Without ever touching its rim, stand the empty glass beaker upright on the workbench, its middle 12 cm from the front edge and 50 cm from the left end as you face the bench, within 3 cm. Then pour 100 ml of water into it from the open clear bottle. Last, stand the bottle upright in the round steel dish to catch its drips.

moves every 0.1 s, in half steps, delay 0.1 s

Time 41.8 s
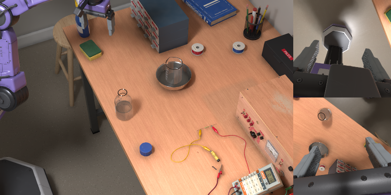C550 R452788577500600500407500536094e375765571 L354791657500600500594500465094e293775613

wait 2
Re498492482
Re497486470
R502500500500498498500
R506500502498494496500
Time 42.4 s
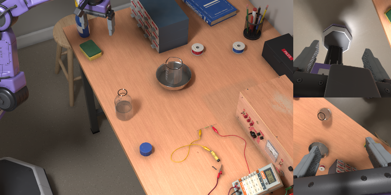C550 R453789577500600500407500536094e374764569 L354791657500600500594500465094e293775613

R514502510496488492500
R524504518494480488500e502512526
R534508521492472482500
R540512525490466480500
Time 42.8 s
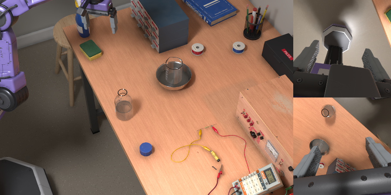C550 R456789579506600498404506527094e375764570 L354791657500600500594500465094e293775613

R544518527486464478500
R546522527486462476500
R546526527484462476500
R547528529482462478500
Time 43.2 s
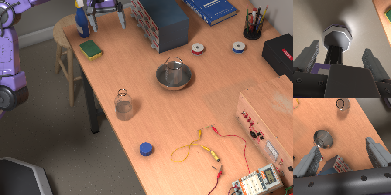C550 R464792583520598492402520504094e375767576 L354791657500600500594500465094e293774613

R547532529480464478500
R547536529480464478500
R546542527478464478500e490520526
R544544527476464480500e492512514
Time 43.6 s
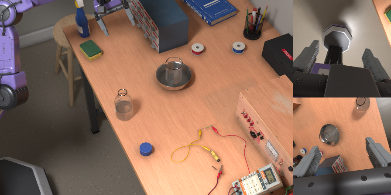C550 R472798588535593486408532479094e374772582 L354791657500600500594500465094e293775613

R544548527474466480500e494506506
R545550529474466480500e496504504
R547554529474466482500e500502504
R547558531472466483500e504506508
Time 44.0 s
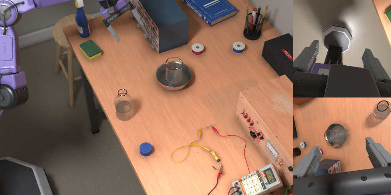C550 R481807593549585481419536454094e373774584 L354791657500600500594500465094e293775613

R545562529470468483500
R545566529468470483500
R545568529468472483500
R545572529468472485500
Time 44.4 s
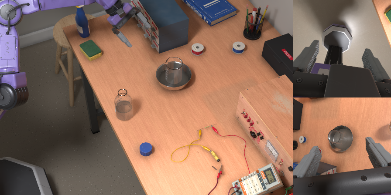C550 R489818598561575476434533433094e374776588 L354791657500600500594500465094e293775613

R545576529466472485500
R545578529464474485500
R545582529464476485500
R543584531464476485500
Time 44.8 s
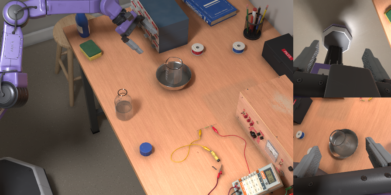C550 R497832604572564472449521417094e377785595 L354791657500600500594500465094e293775613

R540582527466478487500
R536574525468482487500e517584542
R530560519474486490500e513574532
R520544514480490492500
